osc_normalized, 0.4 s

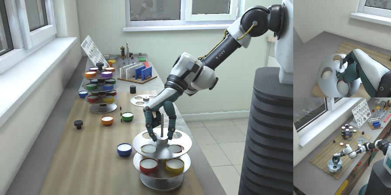R 471 -379 148, 41 28 -87, 56 -83 0, 15, tips 16 24 124, 15 65 125, 7 45 63, -10 43 56, -22 42 51. Base. Camera 1055 -165 504, -85 -37 -36, -40 92 -1

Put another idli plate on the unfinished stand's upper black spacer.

[0.000, 0.001, -0.006, 0.000, 0.000, 0.000, 0.55, -0.012, -0.162, 0.039, -0.014, 0.149, 0.042, 0.000, 0.000, 0.000, 0.000, 0.000, 0.000, 0.000, 0.000, 0.000, 0.000, 0.000, 0.000]
